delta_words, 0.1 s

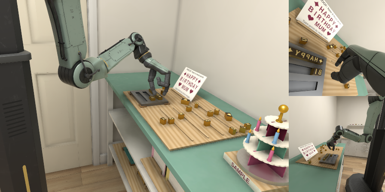R 96 367 963, 4 96 -29, 100 -5 -4, 13, tips 20 34 149, 21 79 150, 8 52 83, -13 48 77. Base. Camera 452, 2 38 93, 100 -6 0

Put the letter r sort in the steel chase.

R right 23 near 33 tipaway 4 cw 14 tipright 1 close 1t500501500i500500500m500499504r500500502 B500500500
